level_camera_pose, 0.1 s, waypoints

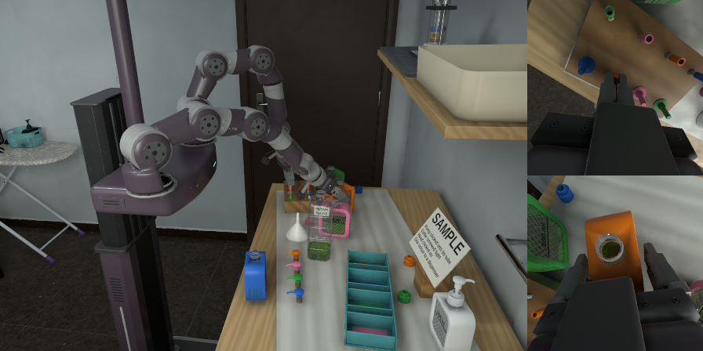R 255 659 1325, 63 71 33, 46 0 -89, 80. L 88 657 1449, 16 99 6, 31 1 -95, 6. Base. Camera 742, -1 40 92, 100 3 0
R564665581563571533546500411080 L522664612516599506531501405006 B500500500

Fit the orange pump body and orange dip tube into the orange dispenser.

R559660579563571532546500411080 L522654612516598506531501405000 B501500500
